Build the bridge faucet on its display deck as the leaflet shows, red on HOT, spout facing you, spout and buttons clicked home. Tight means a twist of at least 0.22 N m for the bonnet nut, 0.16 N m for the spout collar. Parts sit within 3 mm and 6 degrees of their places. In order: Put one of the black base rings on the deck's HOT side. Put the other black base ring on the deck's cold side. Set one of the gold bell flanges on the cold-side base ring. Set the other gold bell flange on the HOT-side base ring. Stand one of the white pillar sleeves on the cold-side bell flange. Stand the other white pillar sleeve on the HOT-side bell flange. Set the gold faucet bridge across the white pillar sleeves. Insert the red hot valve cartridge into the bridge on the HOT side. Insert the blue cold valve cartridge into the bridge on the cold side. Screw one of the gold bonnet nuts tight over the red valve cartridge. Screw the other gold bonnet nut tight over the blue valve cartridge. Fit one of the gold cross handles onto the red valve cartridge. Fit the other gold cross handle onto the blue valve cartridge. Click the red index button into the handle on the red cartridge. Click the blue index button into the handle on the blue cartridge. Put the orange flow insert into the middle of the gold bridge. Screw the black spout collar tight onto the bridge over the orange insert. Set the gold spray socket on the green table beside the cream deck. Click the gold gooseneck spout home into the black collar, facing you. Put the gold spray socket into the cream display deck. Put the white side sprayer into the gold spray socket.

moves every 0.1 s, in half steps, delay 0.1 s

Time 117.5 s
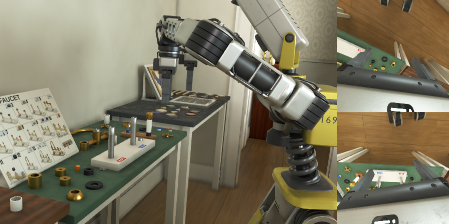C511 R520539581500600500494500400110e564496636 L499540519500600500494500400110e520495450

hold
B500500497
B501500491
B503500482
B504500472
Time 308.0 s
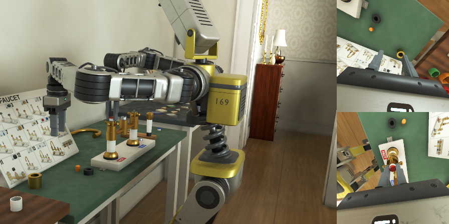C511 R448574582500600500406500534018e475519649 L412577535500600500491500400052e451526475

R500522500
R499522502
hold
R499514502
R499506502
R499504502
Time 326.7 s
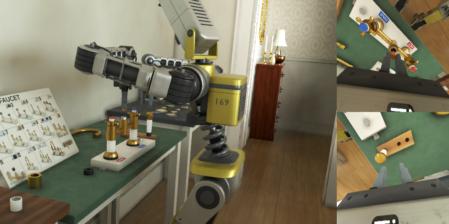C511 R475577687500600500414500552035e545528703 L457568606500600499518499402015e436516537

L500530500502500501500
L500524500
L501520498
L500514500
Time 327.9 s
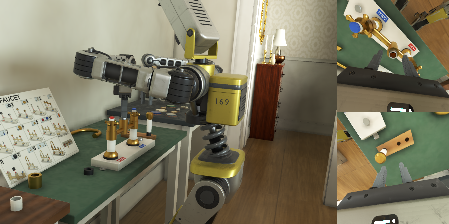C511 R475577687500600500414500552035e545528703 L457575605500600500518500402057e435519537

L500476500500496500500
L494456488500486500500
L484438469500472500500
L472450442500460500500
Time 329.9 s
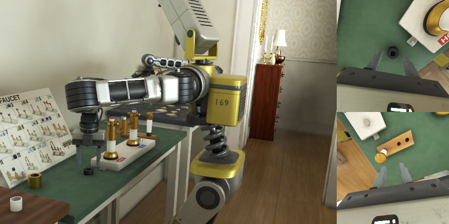C511 R475577687500600500414500552035e545529703 L433612556500600500600500506057e442536488

L500498500500500500500
hold
L498504499500494500500
L498516499500486500500
L500526500500484500500
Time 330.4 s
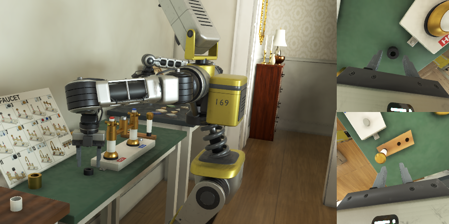C511 R475577687500600500414500552035e545529703 L432614556500600500599500511057e442537488

L500532500500490500500
L501526498
L501512498
hold
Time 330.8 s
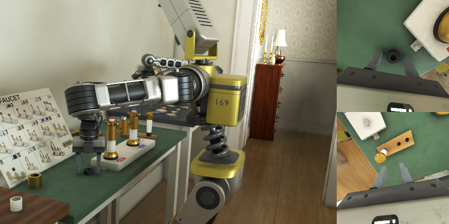C511 R475577686500600500414500552035e545529703 L433619556500600500599500515057e442539488

L499500502
hold
L500500500500500500460
L500500500500500500460
L500500500500500500460
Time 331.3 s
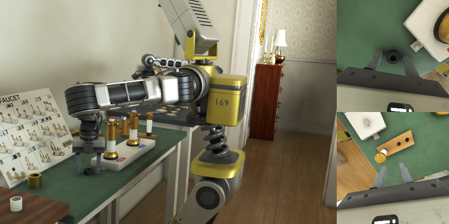C511 R475577686500600500414500552035e545529703 L433619556500600500599500515035e442539489

L500500500500500500490
L500490500500496500490
L500474500500490500490
L500444500500482500500
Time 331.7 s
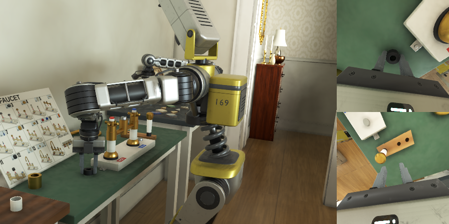C511 R475577687500600500414500552035e545529703 L432617556500600500598500518035e442538488

L500412500500472500500
L500386500500464500500
L500376500498460499500e506448489
L503374505498458499500e503444497
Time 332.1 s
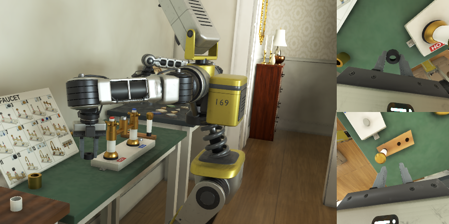C511 R475577686500600500414500552035e545528703 L432597556499600501592500539035e444530485

L507374513498454499500e498446509
L520388536498450499500e486450533
L534412569500444500500e474448564
L547444594500444500500
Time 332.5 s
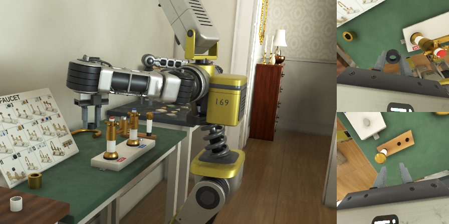C511 R475577686500600500414500552035e545528703 L436571561500600500572500569035e441518492

L556472606500446500500
L559486612500448500500
L561492613500448500500
L559494612500450500500
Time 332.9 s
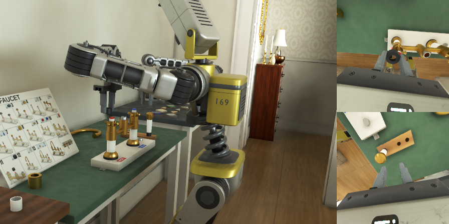C511 R475577686500600500414500552035e545528703 L448565584500600499540501592035e436511517

L557496608503452500500
L543506584503462500500
L524522547502478501500
L509526518
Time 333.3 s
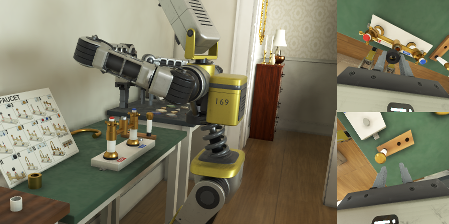C511 R475577687500600500414500552035e545528703 L459565604500600499510501599035e437509537

L502514504501498498500
hold
hold
hold
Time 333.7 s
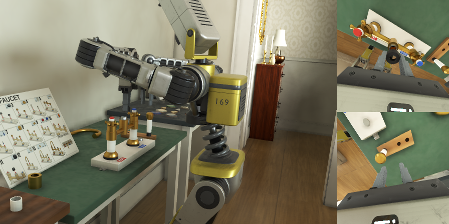C511 R475577686500600500414500552035e545528703 L459568606500600500508500600035e437510537

L496510499
L490520500
L488528498
L490530500
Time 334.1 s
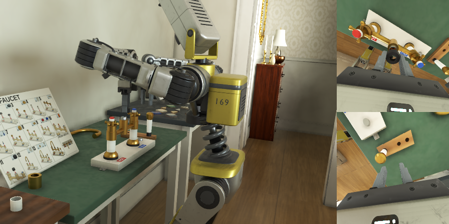C511 R475577687500600500414500552035e545528703 L458571605500600500508500600035e436512537

L494526501
L497520500500504503500
L500510500500532500500e500500500
L499502502500564500500
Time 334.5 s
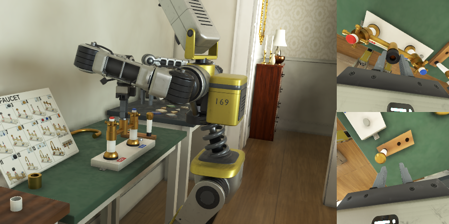C511 R475577686500600500414500552035e545528703 L457576605500600500512500599035e436514537

L499502502500590500500
L499502502500606500500
L499502502500612500500
L499502502500614500500
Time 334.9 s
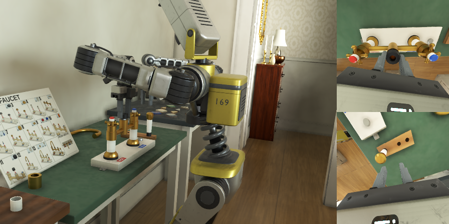C511 R475577686500600500414500552035e545528703 L457576605500600500572500569035e435516537

L499502502500614500500
L499502502500614500500
L499502502500614500500
L500502503500614500500
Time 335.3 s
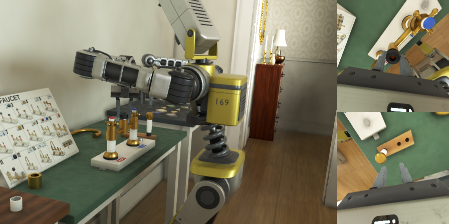C511 R475577686500600500414500552035e545528703 L457576605500600500600500493035e435519537

L500502503500614500500
L500502503500614500500e501506506
L500502503500614500500
L500502503500614500500
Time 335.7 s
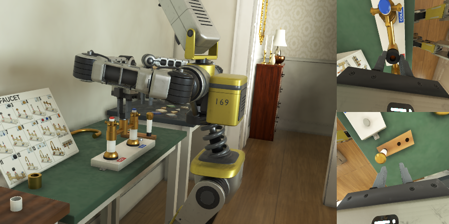C511 R475577686500600500414500552035e545528703 L457576605500600500561500421035e435521537

L500502503500614500500
L500502503500614500500
L500502503500614500500
L500502503500614500500
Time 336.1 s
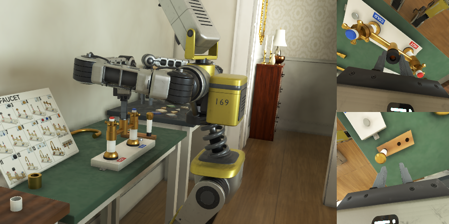C511 R475577686500600500414500552035e545528703 L457576605500600500482500402035e434524537

L502502501500614500500
L502502501500614500500
L502502501500614500500e500502503
L502502501500612500500
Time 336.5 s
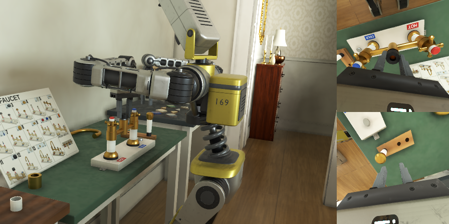C511 R475577686500600500414500552035e545528703 L457576605500600500415500447035e434525537

L502502501500602500500
L500502500500584500500
L500502500500548500500
L500502500500518500500
